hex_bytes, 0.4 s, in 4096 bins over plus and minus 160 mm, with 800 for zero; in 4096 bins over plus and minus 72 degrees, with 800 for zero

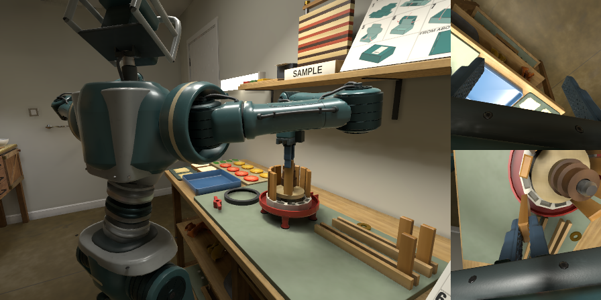R 211 211 778, 0 100 -1, 61 1 79, 11. L -380 108 1063, 0 100 0, -82 0 57, 110. Base. Camera 461, 0 20 98, 100 2 0

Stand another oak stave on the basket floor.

92883B9587FB8017EFFFF800800800800800800000800800800
